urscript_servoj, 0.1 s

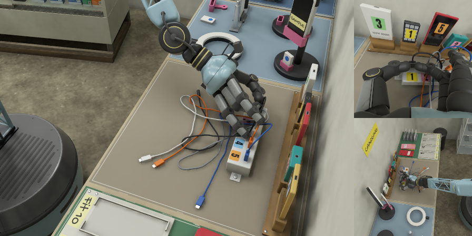R joints -42 73 -47 92 10 -26 125, 1001 94 64, 89 -16 -43, -9 -98 17, 9, tips 0 -18 159, 30 95 177, 0 14 161, -30 95 176. Torso joints 521. Camera 1022 -598 721, -23 64 -73, 94 33 -1
servoj([-0.7413, 1.2803, -0.8174, 1.6014, 0.1742, -0.4547, 2.1747])
rq_move(240)
set_thumb([0.000, -0.018, 0.159])
set_index([0.030, 0.095, 0.177])
set_middle([0.000, 0.014, 0.161])
set_ring([-0.030, 0.095, 0.176])
set_torso([0.521])

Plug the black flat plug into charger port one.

servoj([-0.7374, 1.2843, -0.8145, 1.5978, 0.1728, -0.4560, 2.1788])
rq_move(255)
set_thumb([0.000, 0.005, 0.143])
set_middle([0.000, -0.020, 0.135])
set_ring([-0.030, 0.094, 0.176])
